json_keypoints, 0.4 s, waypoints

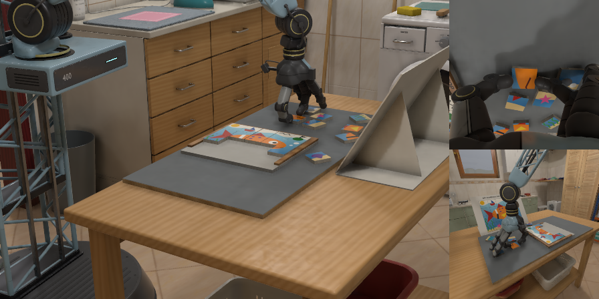R 675 314 24, 0 3 -100, 14 99 3, 39, tips 0 -33 158, 30 118 163, 0 30 161, -30 118 162. Camera 1407 -1544 667, -43 83 -35, 89 45 -3
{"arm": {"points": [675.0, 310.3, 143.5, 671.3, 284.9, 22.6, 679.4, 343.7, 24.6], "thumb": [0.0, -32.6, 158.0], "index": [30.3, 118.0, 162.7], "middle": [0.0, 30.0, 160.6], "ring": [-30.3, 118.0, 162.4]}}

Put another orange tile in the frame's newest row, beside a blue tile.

{"arm": {"points": [674.9, 309.9, 158.5, 672.3, 292.4, 37.8, 678.4, 336.3, 39.4], "thumb": [0.0, -30.1, 157.0], "index": [30.3, 115.0, 164.7], "middle": [0.0, 27.3, 159.5], "ring": [-30.3, 114.8, 164.9]}}
